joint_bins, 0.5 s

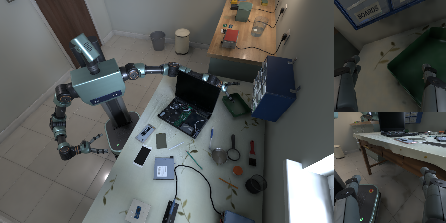R joints -7 35 113 108 -83 11, 368 -143 735, -4 96 -28, 100 6 5, 126, tips 0 -75 146, 12 74 147, -12 74 147. L joints 4 76 47 43 -24 103, 438 954 808, 50 75 -44, 65 -66 -39, 126, tips 0 79 144, 12 -74 146, -12 -74 146. Torso joints 476. Camera 1062 112 1804, -56 21 -80, 42 91 -5

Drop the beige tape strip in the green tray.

128 128 128 128 128 128 255 128 128 128 128 128 128 128 128 128 126 128 119 144 140 128 255 128 126 129 128 128 128 128 128 128 128
